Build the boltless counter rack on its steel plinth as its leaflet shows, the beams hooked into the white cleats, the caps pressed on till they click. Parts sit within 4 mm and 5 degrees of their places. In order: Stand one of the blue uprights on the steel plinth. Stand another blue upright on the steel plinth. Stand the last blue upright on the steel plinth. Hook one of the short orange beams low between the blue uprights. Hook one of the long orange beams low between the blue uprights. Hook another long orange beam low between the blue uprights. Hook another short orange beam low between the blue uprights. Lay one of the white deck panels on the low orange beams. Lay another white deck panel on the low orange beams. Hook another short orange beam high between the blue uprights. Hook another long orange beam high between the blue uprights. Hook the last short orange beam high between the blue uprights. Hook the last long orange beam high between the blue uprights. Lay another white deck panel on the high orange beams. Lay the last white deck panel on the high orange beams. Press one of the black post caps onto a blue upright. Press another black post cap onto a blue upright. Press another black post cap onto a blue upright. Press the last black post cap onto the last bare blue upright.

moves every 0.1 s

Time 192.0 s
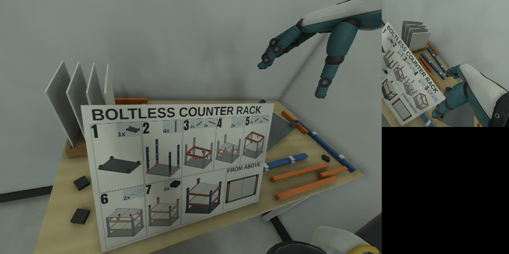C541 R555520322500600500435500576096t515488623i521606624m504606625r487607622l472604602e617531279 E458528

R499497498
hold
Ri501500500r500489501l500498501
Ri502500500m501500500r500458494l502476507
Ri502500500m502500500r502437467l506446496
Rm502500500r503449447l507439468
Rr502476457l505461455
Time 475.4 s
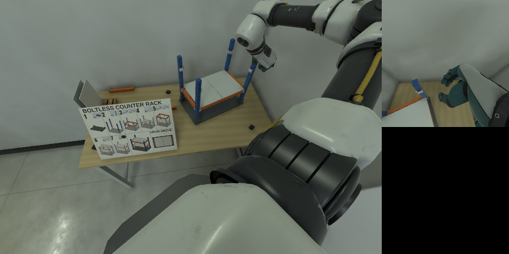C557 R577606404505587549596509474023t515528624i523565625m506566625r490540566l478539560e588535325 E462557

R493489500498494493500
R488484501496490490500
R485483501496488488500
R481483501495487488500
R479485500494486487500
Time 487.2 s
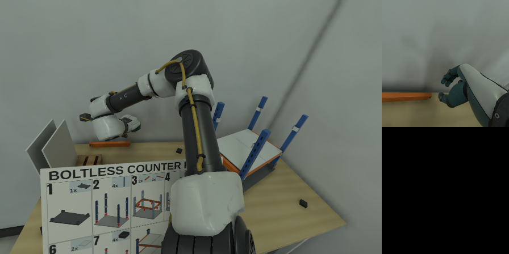C532 R448610397494592540517462591023t515528624i523565625m506566625r490540566l478539560e505522344 E424529

R473512507498479495500
R473512505499480494500
R475511502499481494500
R478509501499482495500
R484507500499486497500
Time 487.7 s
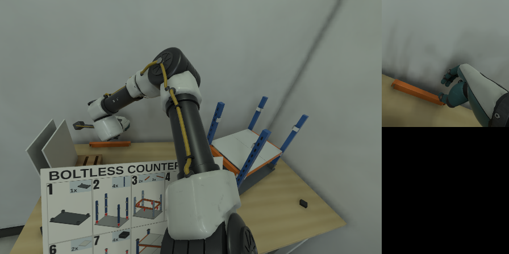C532 R435617399492593535484464592023t515528624i523565625m506566625r490540566l478539560e496523342 E424529

R489505499499490498500
R494502498500495498500
R497499499500497499500
hold
R501498499
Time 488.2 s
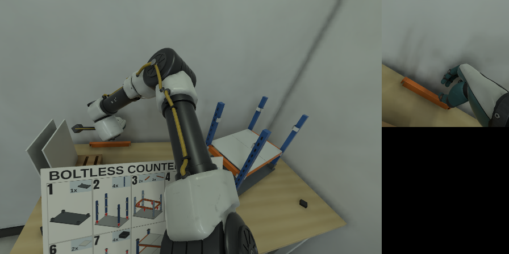C532 R432619399491594533474466590022t515528624i523565625m506565625r490540566l478539560e494524342 E424529

hold
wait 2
R501507499
R501516498
R501521498m500501500
R501519498
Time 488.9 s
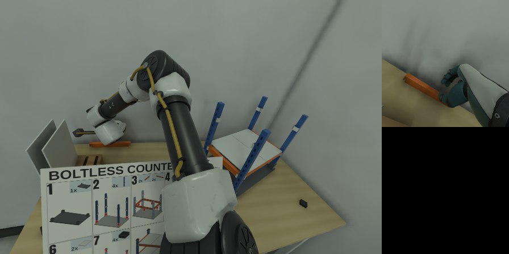C532 R432624399491594533474466590023t515528624i523565625m506566625r490540566l478539560e490526341 E424529

R501515499
R501513499
R501510499
R501508499
R501505499
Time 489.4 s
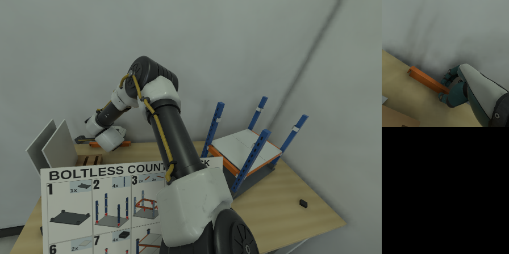C532 R432631399491594533474466590023t515528624i523565625m506566625r490540566l478539560e484529340 E424529

R501502499
hold
R501499499
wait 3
Rt500504500i500496500m500496500
hold
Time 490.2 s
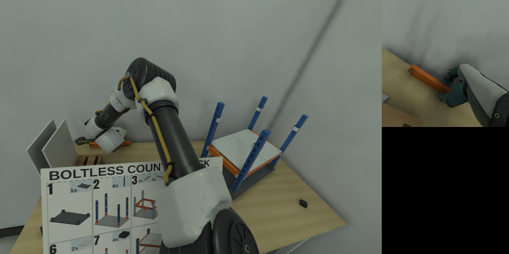C532 R432632399491594533474466590021t515529624i523565625m506566625r490540566l478539560e483530340 E424529

Rm500496500
Rt500503500i500496500m500495500
Ri500496500
Rt500501500i500496500m500495500
Rt500505499i500498499m500498499r500500499l500500499
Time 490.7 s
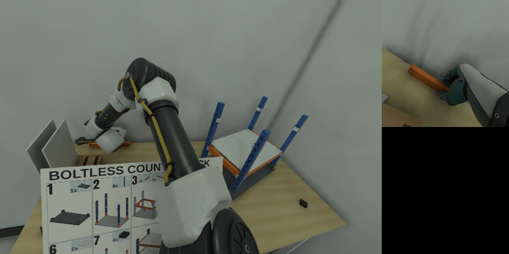C532 R432632399491594533474466590013t515532624i524560626m506560626r490540566l478539560e483530340 E424529

Rt501513496i499495498m500495497r500500497l501500497
Rt502520493i499493497m499493496
Rt502518493r500500497l501501497
Rt502518493i499491497m499491496r500500497l501500498
Rt502518494l500500498
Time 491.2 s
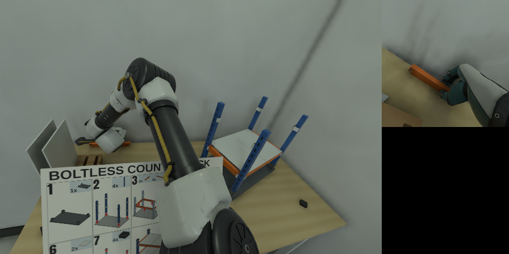C532 R432633399491594533474466590009t515535623i524559625m506559625r490540562l479540556e483530340 E424529

Ri498491497r500500497l500500498
Rl500500498
Rr500501497l500501498
Rl502498500
hold
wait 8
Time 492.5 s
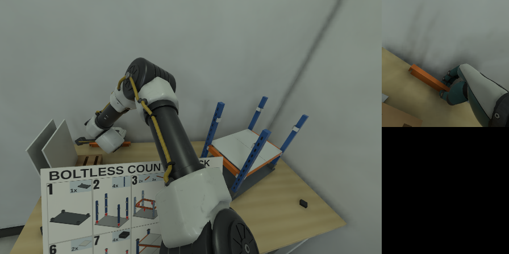C532 R432632399491594533474466590009t515535624i523559625m506559625r491541558l480538554e483530340 E424529

R501490499
R501482499
R501473499
R501470498
R501472498500500501500
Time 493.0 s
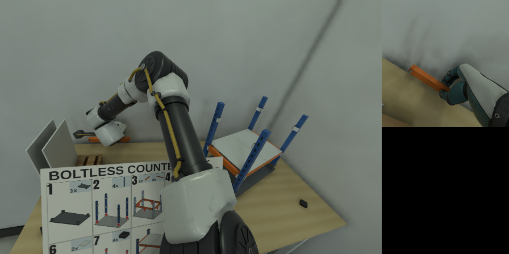C532 R432623399491594533474466590009t515534624i523559625m506559624r491541558l480538554e489526341 E424529

R501477499
R501486499
R500492499
hold
R500496499
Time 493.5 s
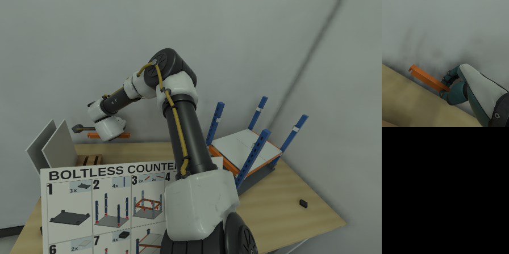C532 R432619399490594533474465590009t515534624i523559625m506559624r491541558l480538554e494524342 E424529

hold
hold
hold
R498490496498498502500
R493481492495495504500
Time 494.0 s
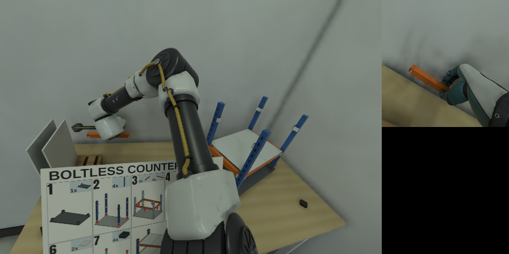C532 R431617398488594531473467590009t515534624i523559625m506559624r491541558l480538554e496523342 E424529

R486467489495494506500
R481459487496494507500
R476451487498495508500
R476450487499496508500
R477447487500497508500
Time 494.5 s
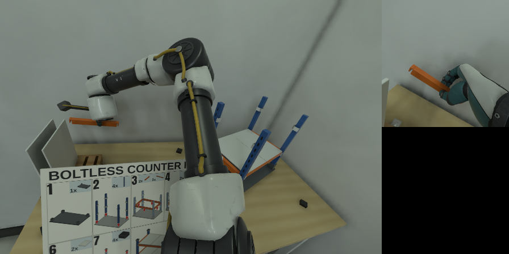C532 R421599393476594526470468590009t515534624i523559625m506558624r491541558l480538554e504517341 E424529

R479447486501498508500
R481446486502499508500
R482445485502498508500
R485445484501498508500
R487445483501498508500
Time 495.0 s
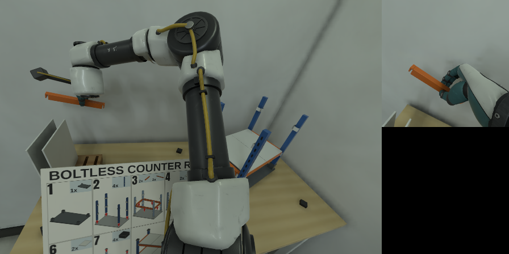C532 R411572386463589527472462588009t515534624i523559625m506558624r491541558l480538554e506506334 E424529

R489444482501499508500
R490445481502498508500
R492448482502498507500
R494454483501498507500
R497464487501499505500
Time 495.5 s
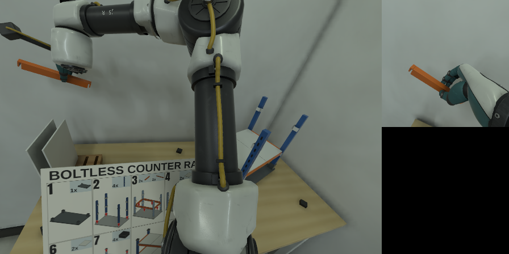C532 R406548379452583528474456586009t515534624i523559625m506558624r491541558l480538554e510496326 E424529

R498473490501499504500
R500484494
R500491496
R501497498500500501500
hold
